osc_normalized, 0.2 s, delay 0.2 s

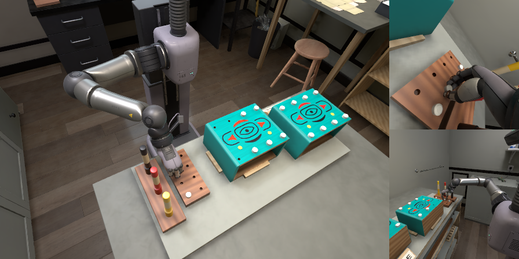R 508 -250 60, 0 0 -100, 100 0 0, 11, tips 12 26 106, 20 50 106, 5 50 106, -8 34 56. Base. Camera 800 -374 708, -50 33 -80, 49 87 4

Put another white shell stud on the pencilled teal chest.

[0.004, -0.002, 0.084, 0.000, 0.000, 0.000, 1.00, 0.000, 0.011, 0.001, 0.000, -0.008, 0.002, -0.003, -0.015, 0.004, 0.000, -0.003, -0.016, 0.000, 0.000, 0.000]
